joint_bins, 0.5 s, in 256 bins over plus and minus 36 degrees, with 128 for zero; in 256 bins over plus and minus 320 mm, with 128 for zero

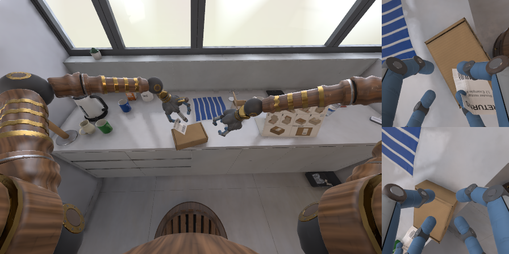R joints 56 105 -120 125 65 -35 -86, 629 -199 181, 33 29 -90, -93 26 -26, 55, tips 0 -38 179, 38 0 179, 0 37 179, -38 0 179. L joints 41 94 -107 104 102 -46 86, 688 50 207, 7 -46 -89, -86 -47 18, 60, tips 0 40 179, 40 0 179, 0 -39 179, -40 0 179. Torso joints 391. Base. Head 0 52. Camera 113 -1 828, 62 0 -79, 0 -100 0

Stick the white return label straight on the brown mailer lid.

115 115 146 102 184 99 100 79 128 127 128 129 128 128 128 129 128 127 128 128 122 131 125 126 126 134 166 78 128 128 128 128 128 128 128 128 128 129 128 128 127 128 128 128 128 128
